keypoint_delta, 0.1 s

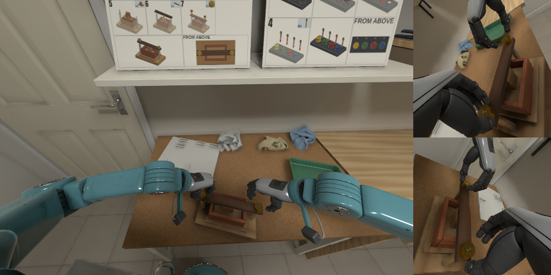R 179 469 189, 0 100 0, -70 0 71, 44, tips 14 17 125, 24 76 125, 6 76 126. L -13 482 218, 1 100 1, -82 1 -57, 19, tips 15 -28 124, 24 -62 125, 6 -64 125. Base. Head 11 43. Camera 625, 0 68 73, 100 0 0

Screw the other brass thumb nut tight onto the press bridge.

R500508500500500500500500500t500500500i500499500m500500500 L500500500512500509487500491t500489497i499504499m500508497 B500500500
